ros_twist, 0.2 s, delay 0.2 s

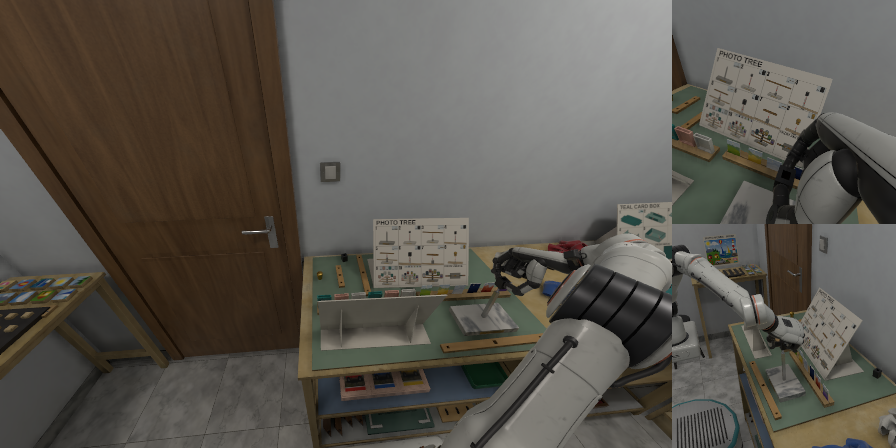R 506 -453 202, -1 42 -91, 100 -1 -1, 9, tips 25 44 154, 25 86 156, 9 64 89, -14 60 80, -31 59 73. Base. Camera 30 146 775, 84 -8 -53, -9 -100 0

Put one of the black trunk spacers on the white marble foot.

twist: {linear: {x: 0.001, y: 0.001, z: -0.039}, angular: {x: 0.00, y: 0.00, z: 0.00}}
gripper: {position: 0.000}
thumb: {thumb_x: 0.000, thumb_y: 0.000, thumb_z: 0.000}
index: {index_x: 0.000, index_y: 0.000, index_z: 0.000}
middle: {middle_x: 0.000, middle_y: 0.000, middle_z: 0.000}
ring: {ring_x: 0.000, ring_y: 0.000, ring_z: 0.000}
little: {little_x: 0.000, little_y: 0.000, little_z: 0.000}
cmd_vel: {linear: {x: 0.000, y: 0.000}, angular: {z: 0.00}}
